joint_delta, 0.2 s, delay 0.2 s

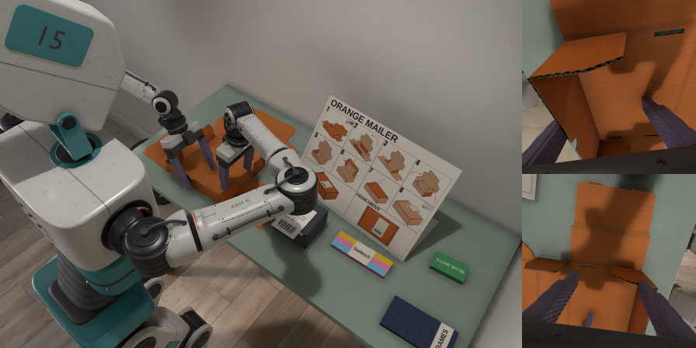R joints 93 27 -97 99 -86 79 -22, 444 -62 82, -2 10 -99, -100 -6 1, 94. L joints 94 42 -116 110 103 -43 153, 403 62 24, -4 -48 -88, 99 7 -8, 104. Torso joints 334. Base. Camera -126 -687 1062, 48 44 -76, 67 -74 -1

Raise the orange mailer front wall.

R496495501479498496490500 L493495505486519488484497
